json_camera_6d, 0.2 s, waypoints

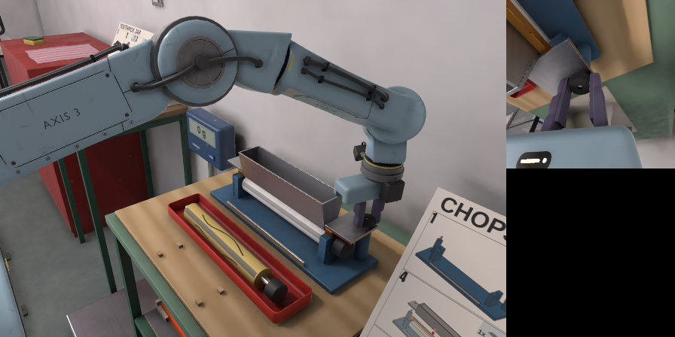R 217 87 702, 0 87 49, 94 -17 30, 25. Base. Camera 533, 1 -87 -49
{"arm": {"position": [0.217, 0.087, 0.702], "rotation": [-0.344, -0.459, 0.819, 0.939, -0.166, 0.302], "gripper": 0.025}, "base": [0.000, 0.000, 0.000]}

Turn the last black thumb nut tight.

{"arm": {"position": [0.216, 0.090, 0.697], "rotation": [0.128, -0.483, 0.866, 0.992, 0.065, -0.111], "gripper": 0.000}, "base": [0.000, 0.000, 0.000]}
